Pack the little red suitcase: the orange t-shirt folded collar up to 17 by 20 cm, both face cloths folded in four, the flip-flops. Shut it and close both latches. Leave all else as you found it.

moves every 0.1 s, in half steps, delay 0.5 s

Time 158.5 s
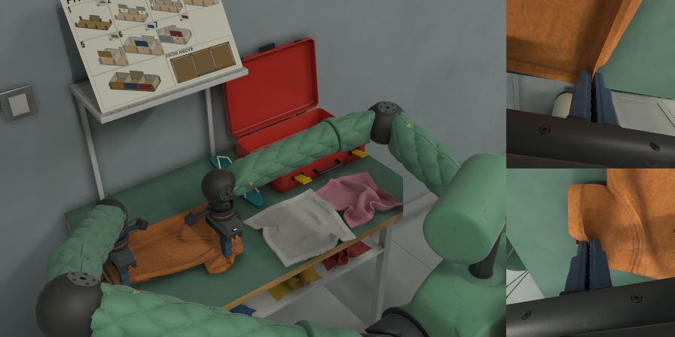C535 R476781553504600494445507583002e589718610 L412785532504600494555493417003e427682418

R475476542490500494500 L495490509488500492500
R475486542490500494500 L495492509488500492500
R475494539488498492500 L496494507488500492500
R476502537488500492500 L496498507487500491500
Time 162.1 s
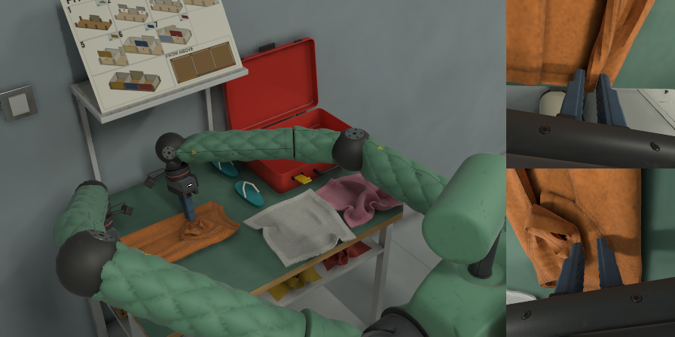C535 R449785595517595475447530579016e567729597 L403787545515596477553473420015e428683445

hold
hold
hold
hold
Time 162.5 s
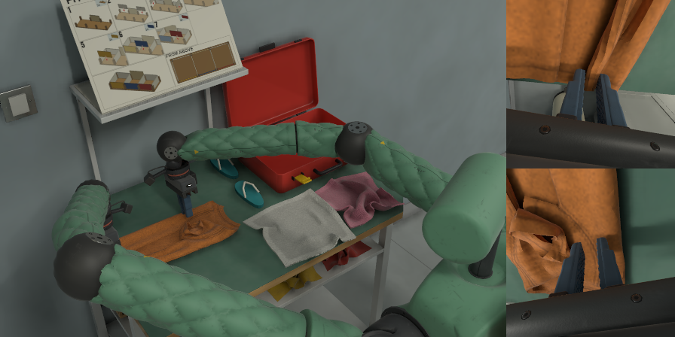C535 R446784598510598486445518582016e568725597 L400787549510598485555482418015e428683443

R504498501
hold
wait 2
R502482501502500501500 L500480503502500501503
R500466503503500503505 L499462504503500503505
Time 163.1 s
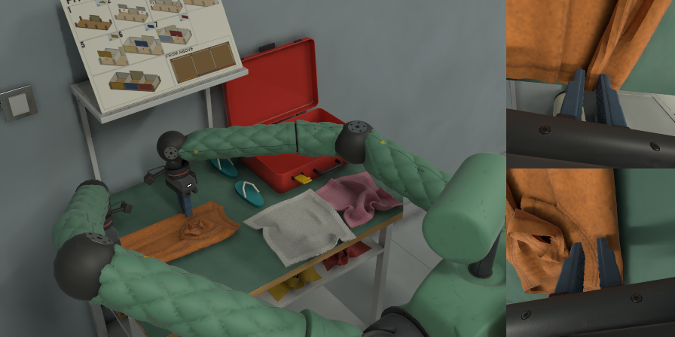C535 R446784599510599486445517582016e568725597 L400787549510598485555482418015e428683443

R500450503505500504500 L499446504505500504500
R504446501505500504507 L500442503506500505508
R510450498506500505500 L501444498507500504500
R518460491507500504500 L504454493507500504500
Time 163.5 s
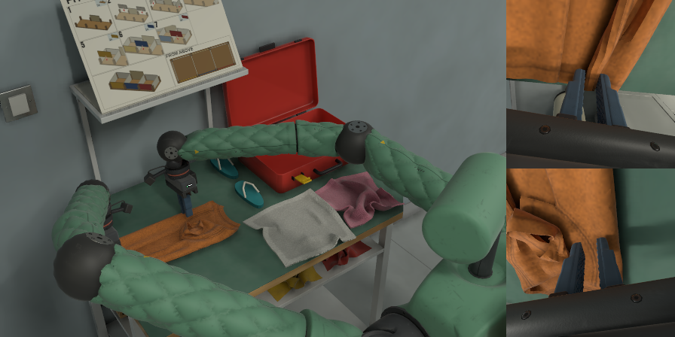C535 R446784599510599486445517582016e568725598 L400787549510598485555482418015e428683443

R530464483507500504500 L504460485507500504500
R542468475506500505504 L508464478506500505504
R556472468506500505500 L510466469506500505500
R566474462506500505500 L513468463506500505500
